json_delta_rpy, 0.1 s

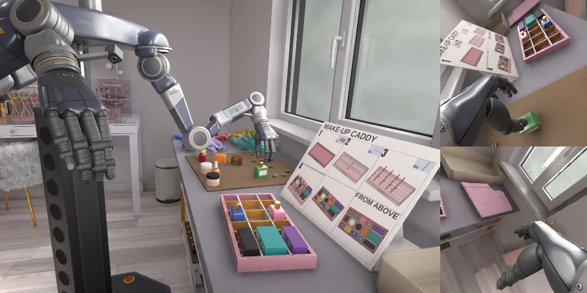R 401 -330 1013, 0 0 -100, 94 -34 0, 96, tips 15 -12 123, 21 106 124, 4 106 125, -13 107 122, -28 104 102. L 436 425 843, 0 -1 -100, -77 64 0, 56, tips 15 -11 124, 24 -82 125, 6 -83 126, -10 -40 66, -22 -39 59. Base. Camera 762 -610 1143, -43 87 -24, 89 45 2

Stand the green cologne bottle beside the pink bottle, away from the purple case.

{"left": {"position": {"x": -3.4, "y": 7.0, "z": -2.5}, "rotation": {"roll": -0.1, "pitch": 0.0, "yaw": 0.1}}}
